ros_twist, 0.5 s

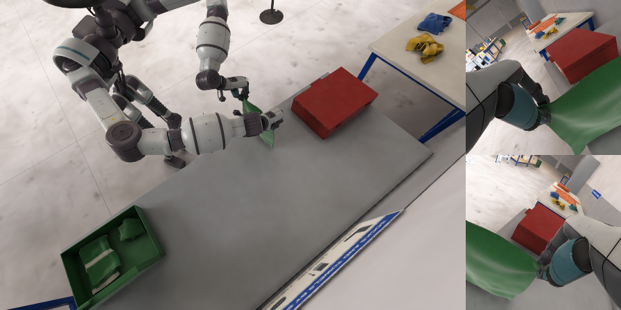R 897 -115 1088, 7 17 -98, 53 83 18, 0, tips 21 50 153, 28 67 156, 6 53 151. L 710 22 1072, 14 13 -98, -61 -77 -19, 0, tips 23 -50 154, 33 -66 156, 5 -58 153. Base. Camera 966 -697 1988, -20 38 -90, 95 32 -7

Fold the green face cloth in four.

right_twist: {linear: {x: -0.043, y: -0.062, z: -0.017}, angular: {x: 0.03, y: -0.03, z: -0.01}}
right_gripper: {position: 0.000}
right_thumb: {thumb_x: 0.000, thumb_y: 0.000, thumb_z: 0.000}
right_index: {index_x: 0.000, index_y: 0.000, index_z: 0.000}
right_middle: {middle_x: 0.000, middle_y: 0.000, middle_z: 0.000}
left_twist: {linear: {x: -0.043, y: -0.060, z: -0.015}, angular: {x: 0.02, y: -0.03, z: -0.01}}
left_gripper: {position: 0.000}
left_thumb: {thumb_x: 0.000, thumb_y: 0.000, thumb_z: 0.000}
left_index: {index_x: 0.000, index_y: 0.000, index_z: 0.000}
left_middle: {middle_x: 0.000, middle_y: 0.000, middle_z: 0.000}
cmd_vel: {linear: {x: 0.000, y: 0.000}, angular: {z: 0.000}}
